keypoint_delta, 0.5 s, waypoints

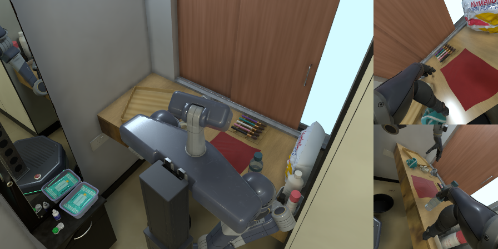R 276 1233 744, -6 95 30, -19 -31 93, 96, tips 15 -12 123, 21 106 124, 4 106 125, -13 107 122, -28 104 102. L 64 1187 1148, 0 100 0, -69 0 -73, 96, tips 15 12 123, 21 -106 124, 4 -106 125, -13 -107 122, -28 -104 102. Base. Camera 2235, -1 72 70, 100 1 0

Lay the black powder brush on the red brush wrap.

R500500499499500500499500500 L500499499 B535463500
